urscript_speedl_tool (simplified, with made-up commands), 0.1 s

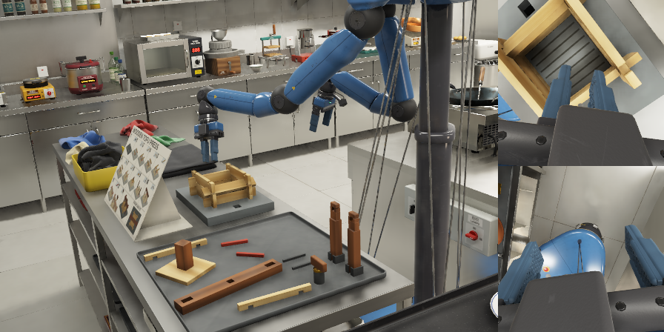R 248 558 2186, -21 97 15, 60 0 80, 94. L -176 560 1837, -1 89 -46, -91 19 38, 24. Base. Camera 719, -2 31 95, 100 7 0

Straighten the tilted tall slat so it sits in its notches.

right: speedl(in_tool([0.000, 0.000, 0.000, 0.00, 0.00, 0.00]), a=5)
right: rq_move(0)
left: speedl(in_tool([0.003, -0.078, 0.086, 0.38, 0.54, 1.24]), a=5)
left: rq_move(191)
set_base([0.001, -0.004, 0.00])
